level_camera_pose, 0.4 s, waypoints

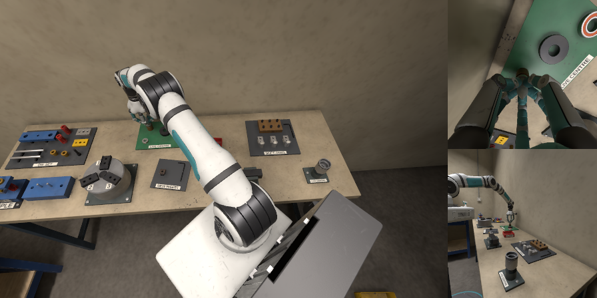R -391 766 701, 0 100 1, -37 1 -93, 14, tips 0 -16 146, 15 -5 146, 9 12 146, -9 12 146, -14 -5 146. Camera 842, 0 83 56, 100 0 0
R402691425500600501463501407014t500500500i500500500m500500500r500500500l500500500

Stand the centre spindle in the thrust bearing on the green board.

R402680424500600500463500407000t500512493i484504490m492486490r510488491l514505492
